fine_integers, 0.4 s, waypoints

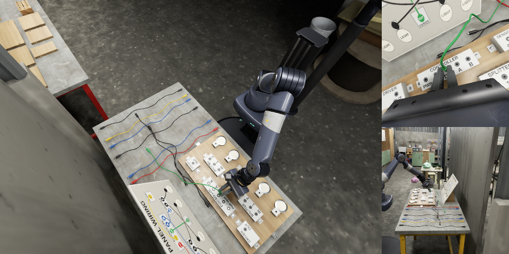R 595 276 89, 55 -12 -83, -19 -98 1, 11. Base. Camera 841 326 1008, -32 -39 -87, -80 60 3
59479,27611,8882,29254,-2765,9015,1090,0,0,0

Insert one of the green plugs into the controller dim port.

59830,27522,8307,29265,-2819,9026,32,-2,-16,1
